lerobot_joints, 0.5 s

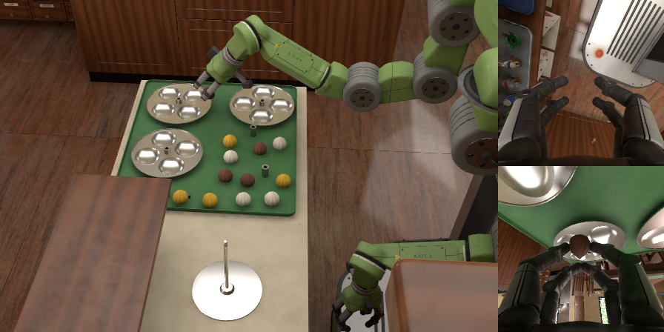R joints 4 2 57 60 139 103 72, 667 -275 903, 54 -19 -82, 33 94 0, 27, tips 18 -23 147, 18 20 146, -18 6 147, -18 -6 147. L joints -4 -50 33 89 25 -85 49, 213 187 560, 0 0 -100, -94 -34 0, 39, tips 18 27 147, 18 -27 147, -18 -27 147, -18 27 147. Torso joints 634. Base. Camera 397 997 1889, 8 -70 -71, -99 -12 1
{"right_j1.pos": 3.8, "right_j2.pos": 1.9, "right_j3.pos": 56.6, "right_j4.pos": 60.4, "right_j5.pos": 139.1, "right_j6.pos": 102.9, "right_j7.pos": 71.6, "right_grip.pos": 21, "right_thumb_x.pos": 18.4, "right_thumb_y.pos": -22.9, "right_thumb_z.pos": 146.6, "right_index_x.pos": 18.4, "right_index_y.pos": 20.1, "right_index_z.pos": 146.5, "right_middle_x.pos": -18.4, "right_middle_y.pos": 5.7, "right_middle_z.pos": 147.3, "right_ring_x.pos": -18.4, "right_ring_y.pos": -5.7, "right_ring_z.pos": 147.3, "left_j1.pos": -4.4, "left_j2.pos": -50.4, "left_j3.pos": 32.8, "left_j4.pos": 89.3, "left_j5.pos": 24.7, "left_j6.pos": -85.1, "left_j7.pos": 48.8, "left_grip.pos": 31, "left_thumb_x.pos": 18.4, "left_thumb_y.pos": 27.5, "left_thumb_z.pos": 146.8, "left_index_x.pos": 18.4, "left_index_y.pos": -27.3, "left_index_z.pos": 146.6, "left_middle_x.pos": -18.4, "left_middle_y.pos": -27.3, "left_middle_z.pos": 146.6, "left_ring_x.pos": -18.4, "left_ring_y.pos": 27.4, "left_ring_z.pos": 146.6, "t1.pos": 634.0, "forward.pos": 0.0, "left.pos": 0.0, "turn_left.pos": 0.0}

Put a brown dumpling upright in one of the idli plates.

{"right_j1.pos": 8.0, "right_j2.pos": 14.3, "right_j3.pos": 48.8, "right_j4.pos": 51.7, "right_j5.pos": 144.4, "right_j6.pos": 96.1, "right_j7.pos": 71.5, "right_grip.pos": 9, "right_thumb_x.pos": 18.4, "right_thumb_y.pos": -15.9, "right_thumb_z.pos": 144.6, "right_index_x.pos": 18.4, "right_index_y.pos": 13.9, "right_index_z.pos": 144.3, "right_middle_x.pos": -18.4, "right_middle_y.pos": -6.3, "right_middle_z.pos": 142.4, "right_ring_x.pos": -18.4, "right_ring_y.pos": 6.3, "right_ring_z.pos": 142.4, "left_j1.pos": -4.4, "left_j2.pos": -50.4, "left_j3.pos": 32.8, "left_j4.pos": 89.3, "left_j5.pos": 24.7, "left_j6.pos": -85.0, "left_j7.pos": 48.7, "left_grip.pos": 31, "left_thumb_x.pos": 18.4, "left_thumb_y.pos": 27.7, "left_thumb_z.pos": 146.8, "left_index_x.pos": 18.4, "left_index_y.pos": -27.9, "left_index_z.pos": 146.8, "left_middle_x.pos": -18.4, "left_middle_y.pos": -27.9, "left_middle_z.pos": 146.8, "left_ring_x.pos": -18.4, "left_ring_y.pos": 27.7, "left_ring_z.pos": 146.8, "t1.pos": 634.1, "forward.pos": -0.1, "left.pos": -0.1, "turn_left.pos": 0.0}
